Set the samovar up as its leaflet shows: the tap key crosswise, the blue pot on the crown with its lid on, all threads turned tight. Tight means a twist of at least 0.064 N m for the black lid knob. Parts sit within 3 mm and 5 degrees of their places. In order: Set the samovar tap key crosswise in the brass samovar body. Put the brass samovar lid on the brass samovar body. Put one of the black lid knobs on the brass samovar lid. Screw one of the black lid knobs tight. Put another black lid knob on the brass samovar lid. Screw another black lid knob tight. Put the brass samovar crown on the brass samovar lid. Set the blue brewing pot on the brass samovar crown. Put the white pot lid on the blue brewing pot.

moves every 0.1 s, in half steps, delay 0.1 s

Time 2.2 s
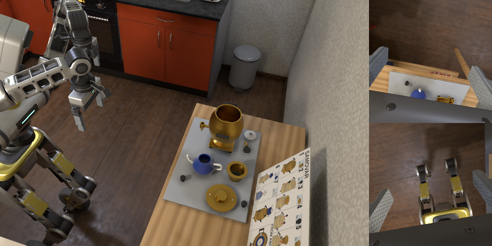C547 R429688428500600500471500404110e366651396 L415688484500600500529500596110e386656547

B501500504
B503500510
B506500517
B509500524
R502500501 B511500531
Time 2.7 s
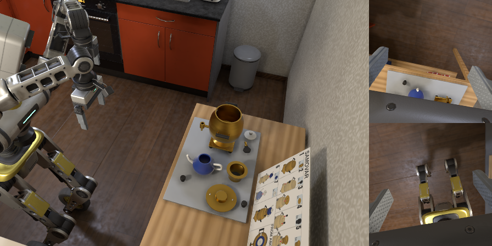C547 R432688431500600500474500403110e372651397 L416688487500600500526500597110e384656548

B513501538
L499500502 B516501544
B518501550
B519501556
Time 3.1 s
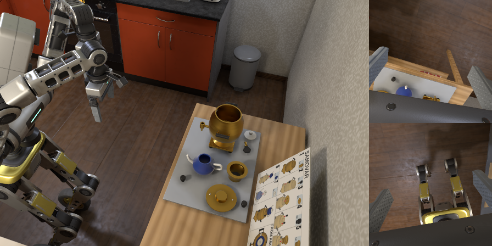C547 R441688442500600500486500401110e386651401 L418688495500600500514500599110e379656553

B521501561
R499500502 B523501566
L502500501 B524501570
B525502573
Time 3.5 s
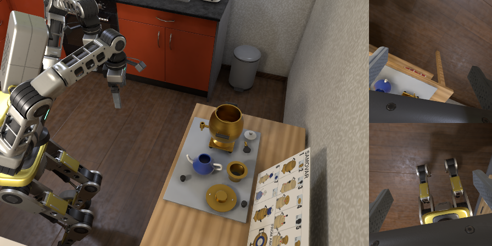C547 R451688461500600500505500400110e407651411 L419688509500600500495500600110e369656558

B527502576
R501500503 L499500502 B528502579
B528502582
B528502583
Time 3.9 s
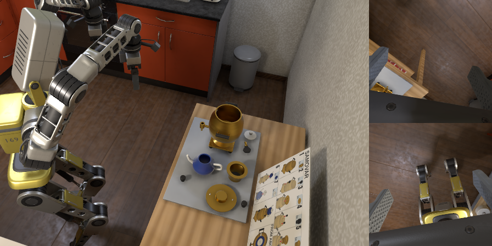C547 R460688486500600500529500404110e428651428 L417688526500600500471500596110e356656562

B529502583
B529502583
B529503583
B528503582
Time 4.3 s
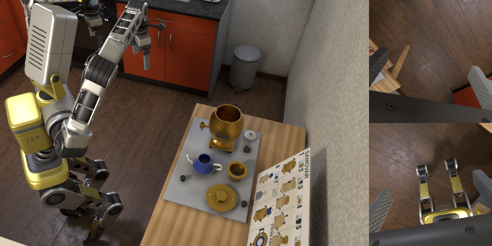C547 R461688515500600500552500415110e445651451 L410688542500600500448500585110e342656562

B528502580
B527501578
B526502575
B525502571
